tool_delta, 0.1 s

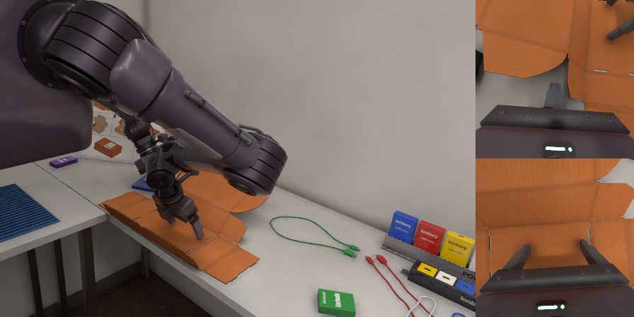R -99 569 906, 27 90 34, 78 0 -62, 100. L -183 560 1122, 53 81 -25, -56 11 -82, 0. Base. Camera 1387, 3 37 93, 100 -8 0

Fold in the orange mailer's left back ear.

R494503510500499501501 L503529493503500500501 B500500500
